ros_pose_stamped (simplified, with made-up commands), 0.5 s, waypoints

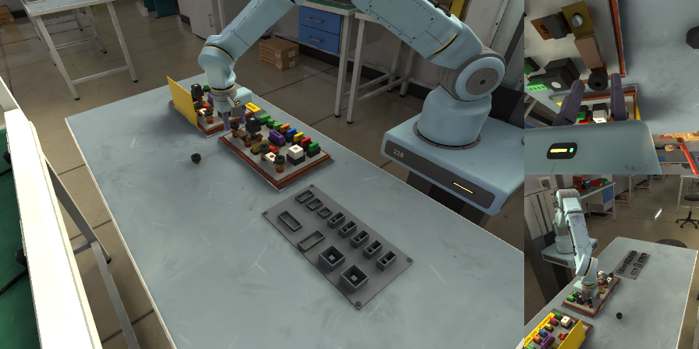R 526 -380 66, 0 0 -100, 100 2 0, 41. Base. Camera 871 320 533, -41 -64 -65, -81 58 -6
pose: {position: {x: 0.5257, y: -0.3797, z: 0.0657}, orientation: {x: 0.700, y: 0.714, z: 0.001, w: 0.001}}
gripper: {position: 0.0409}
base: {forward: 0.0000, left: 0.0000, turn_left: 0.000}

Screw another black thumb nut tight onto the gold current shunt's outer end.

pose: {position: {x: 0.5153, y: -0.3624, z: 0.0655}, orientation: {x: 0.219, y: 0.976, z: 0.002, w: 0.000}}
base: {forward: 0.0000, left: 0.0002, turn_left: 0.000}
